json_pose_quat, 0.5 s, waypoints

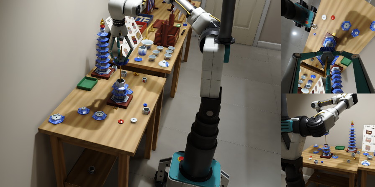R 502 -68 282, -1 -15 -99, 100 -7 0, 44, tips 0 -28 199, 20 12 199, -28 17 200. Base. Camera 96 1237 979, 18 -81 -55, -97 -25 6
{"arm": {"position": [0.502, -0.068, 0.282], "rotation": [0.052, 0.729, 0.680, -0.058], "gripper": 0.044, "thumb": [0.000, -0.028, 0.199], "index": [0.020, 0.012, 0.199], "middle": [-0.028, 0.017, 0.200]}, "base": [0.000, 0.000, 0.000]}

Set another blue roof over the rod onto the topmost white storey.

{"arm": {"position": [0.502, -0.065, 0.172], "rotation": [0.064, 0.728, 0.679, -0.068], "gripper": 0.029, "thumb": [0.001, -0.020, 0.198], "index": [0.011, 0.008, 0.196], "middle": [-0.016, 0.010, 0.197]}}
